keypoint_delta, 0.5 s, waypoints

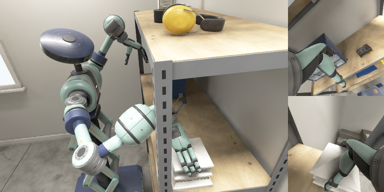R 134 525 438, 40 92 2, 8 -1 -100, 96, tips 16 -27 114, 21 120 114, 4 116 119, -12 123 111. L -68 339 943, 0 100 0, -100 0 -9, 96, tips 15 12 123, 21 -106 124, 4 -106 125, -13 -107 122. Camera 1721, -4 51 86, 100 8 0

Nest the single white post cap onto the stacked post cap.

R500516501499500499498501499t498509504i500490504m500490503r500497502 L500500500500500501500500500
